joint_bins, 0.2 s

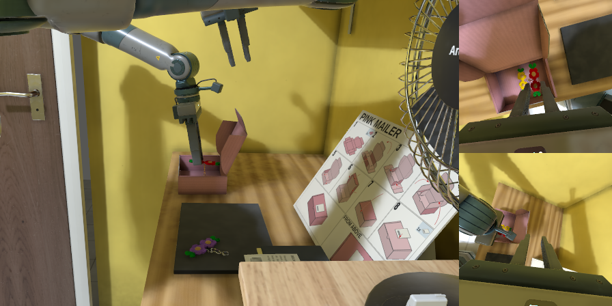R joints 97 19 -80 95 -111 88 23, 725 -8 370, 51 10 -85, 69 -64 34, 30. L joints 92 24 -112 89 -91 59 15, 671 80 88, 11 -13 -99, -78 -62 0, 27. Torso joints 753. Base. Camera -41 -614 416, 74 60 -30, 64 -77 5

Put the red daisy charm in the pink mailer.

128 128 128 128 128 128 128 60 118 125 125 121 121 121 127 53 128 128 128 128
